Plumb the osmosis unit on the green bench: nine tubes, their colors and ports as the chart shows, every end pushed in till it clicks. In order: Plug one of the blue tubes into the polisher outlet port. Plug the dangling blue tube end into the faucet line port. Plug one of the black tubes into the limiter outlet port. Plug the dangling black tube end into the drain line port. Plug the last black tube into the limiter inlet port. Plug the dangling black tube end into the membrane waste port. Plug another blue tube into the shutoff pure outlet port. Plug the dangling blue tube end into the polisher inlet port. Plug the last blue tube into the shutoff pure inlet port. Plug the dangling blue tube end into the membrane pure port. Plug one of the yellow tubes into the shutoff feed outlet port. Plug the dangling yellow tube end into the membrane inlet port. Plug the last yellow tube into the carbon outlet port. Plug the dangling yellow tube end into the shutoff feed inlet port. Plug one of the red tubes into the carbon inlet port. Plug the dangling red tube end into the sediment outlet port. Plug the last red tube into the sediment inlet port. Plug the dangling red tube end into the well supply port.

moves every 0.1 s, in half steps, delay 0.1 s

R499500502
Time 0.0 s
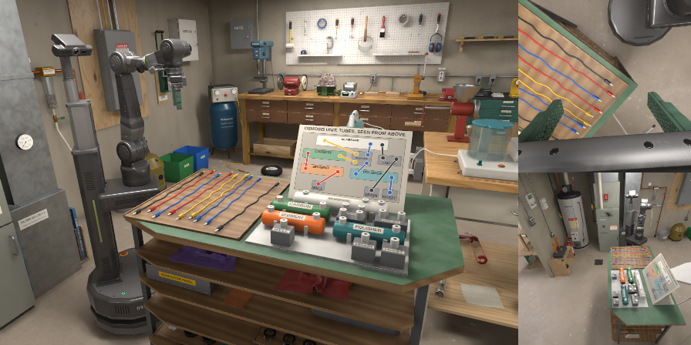C520 R414557629500600500467500594110e342512686

R499496502
R499484502e500484500
R499468502e500468500
R499456502e500460500
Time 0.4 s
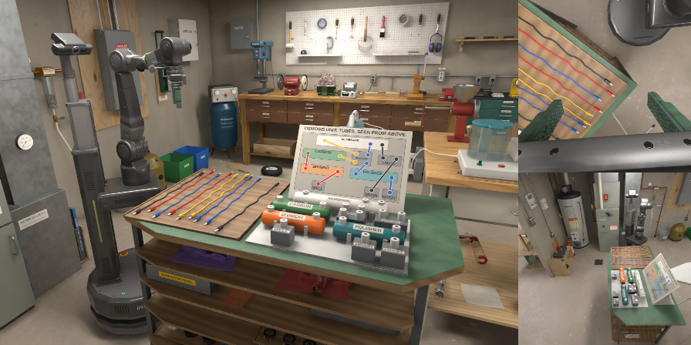C520 R414555629500600500467500594110e342511686

R499448502e501460498
R499452502e500460500
R499458502e500460500
R499460502e500460500
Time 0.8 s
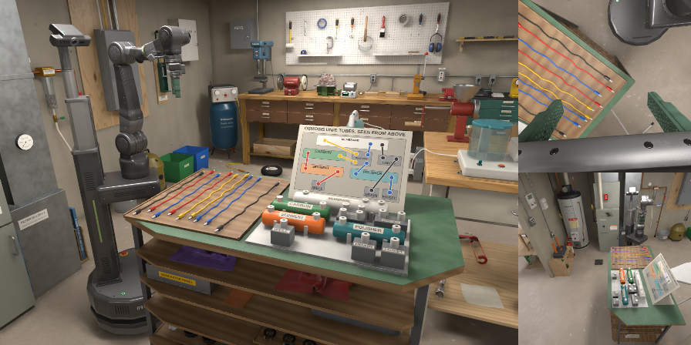C520 R414544629500600500467500594110e342502686

R499462502e500460500
R499460502e500460500
R499460502e500460500
R499462502e500460500
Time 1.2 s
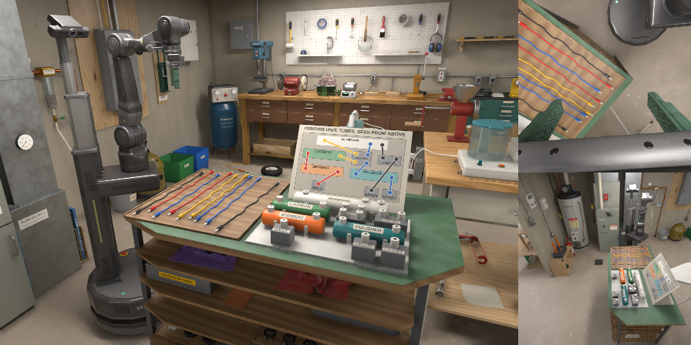C520 R414535629500600500467500594110e343493686

R499462502e500460500
R499468502e497460501
R499482502e497470501
hold
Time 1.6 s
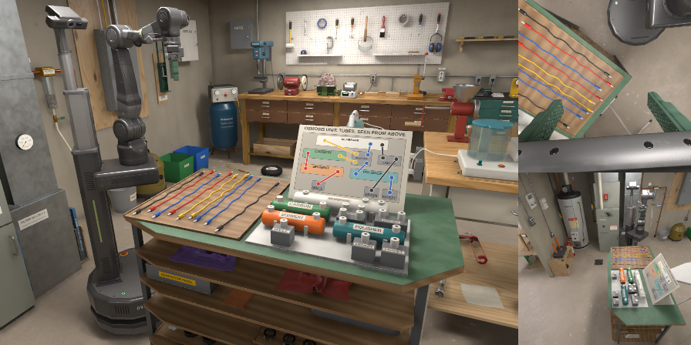C520 R414528629500600500467500594110e342484686

hold
hold
hold
hold
B499499501
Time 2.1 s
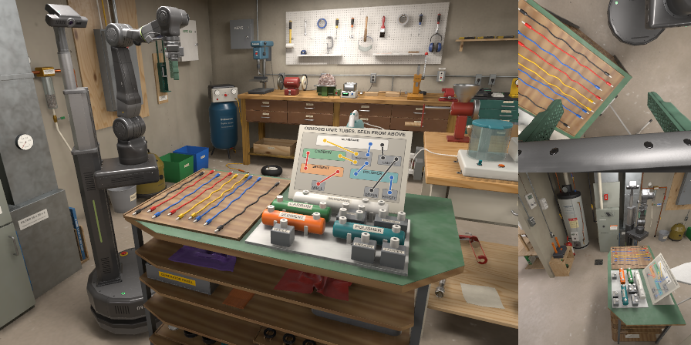C520 R414528629500600500467500594110e342482686

B495497503
B490494505
B484490508
B479487511
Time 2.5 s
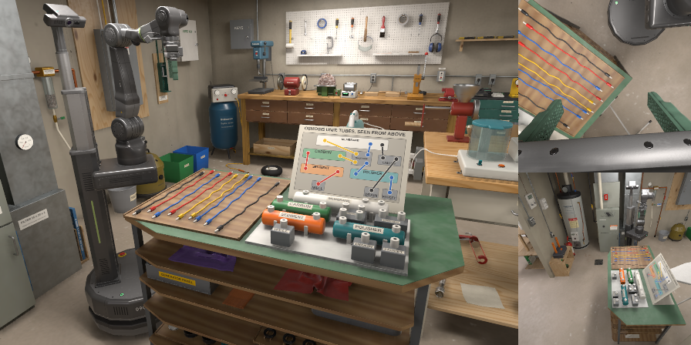C520 R412528627500600500466500594110e341482684

B474484514
B469481517
B464478520
B460475522
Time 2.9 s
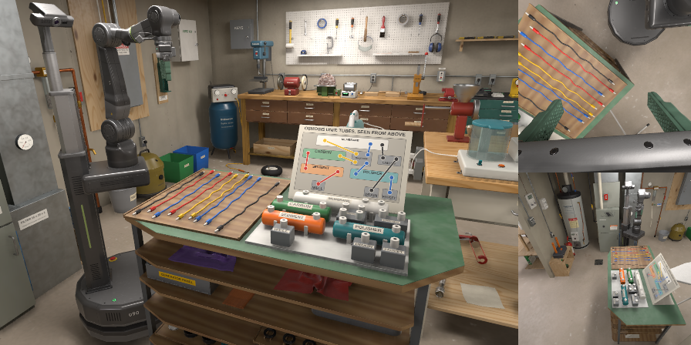C520 R406528620500600500461500592110e332482675

B457472524
B453470526
B450468527
B447466529
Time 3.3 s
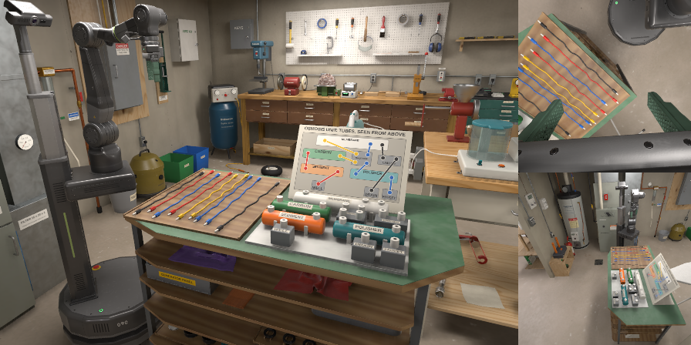C520 R396528608500600500454500589110e319482658

B445465531
B443463532
B442462532
B441462532
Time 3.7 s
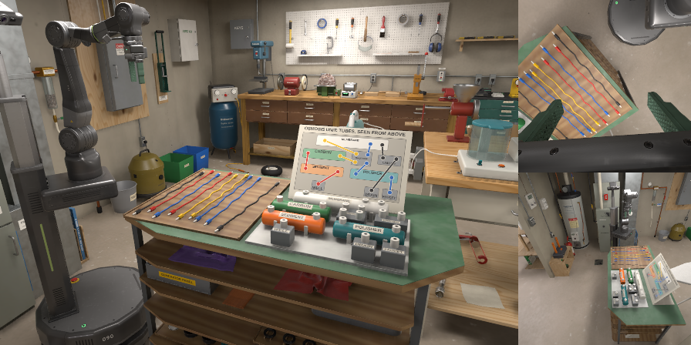C520 R385528592500600500446500584110e304482634

B440462533
B439461534
B440461533
B441462532
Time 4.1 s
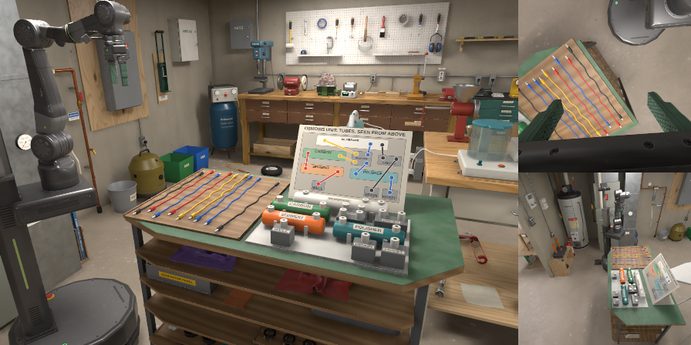C520 R375528573500600500438500578110e291482607

B443463532
B445464531
B447466529
B449468528
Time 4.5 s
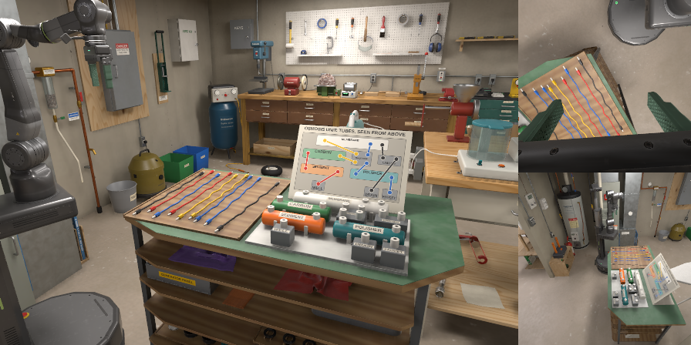C520 R368528554500600500430500572110e280482580

B452470527
B454469529
B457474523
B462478518
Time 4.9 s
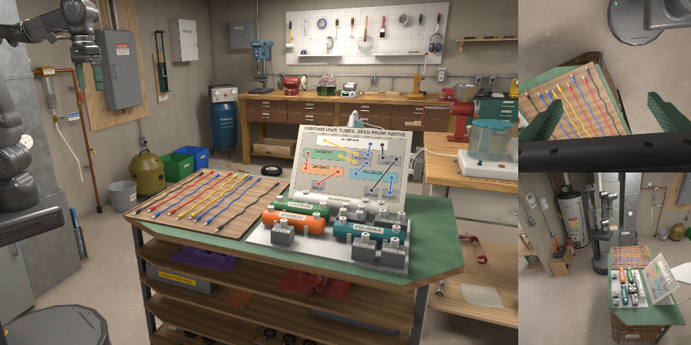C520 R363528539500600500425500566110e271482557

B469481516
B475483514
B479486512
B483489509
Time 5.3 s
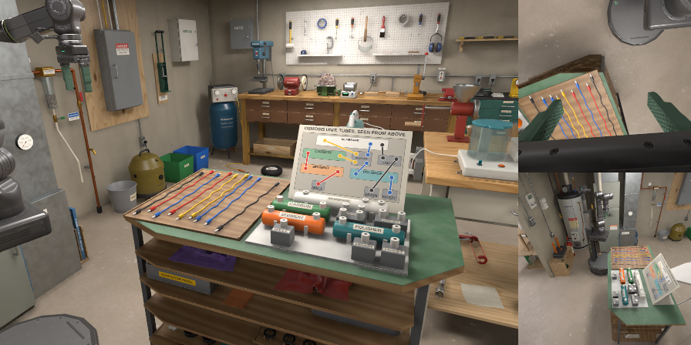C520 R361528529500600500422500562110e266482540

B489493506
B494496503
hold
B500496501
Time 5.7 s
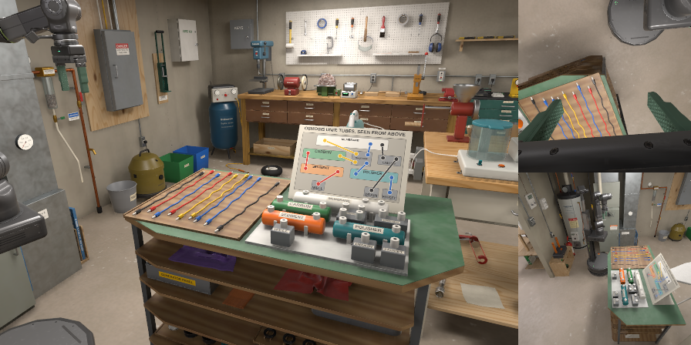C520 R361528526500600500421500561110e265482534

B500491502
B499485503
B498480503
B498475504
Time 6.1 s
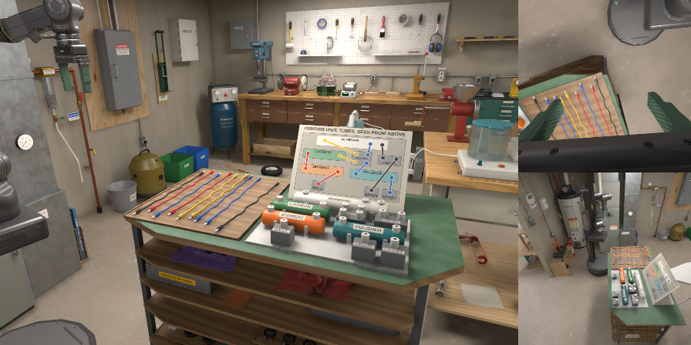C520 R364528523500600500420500560110e268482532

B498470505
B497465505
B497460507
B496456508
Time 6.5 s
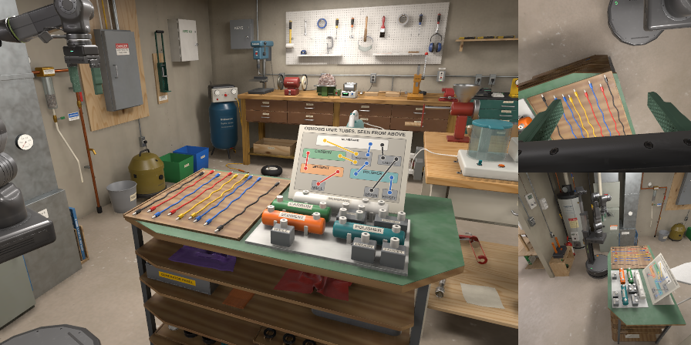C520 R374528517499600500419500559110e277482523

B495453507
B496449508
B497445509
B497441509
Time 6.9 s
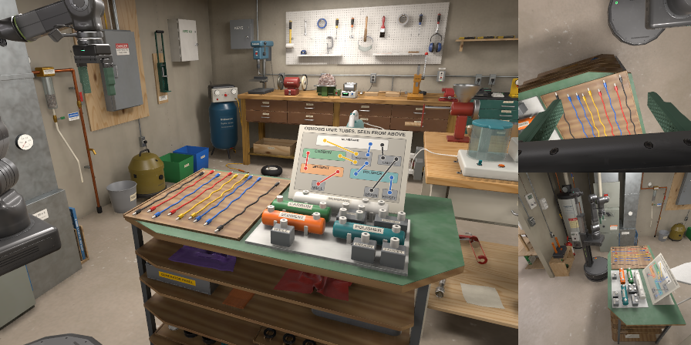C520 R391528504500600500418500557110e297482510

B496439510
B495436511
B495434511
B495432511
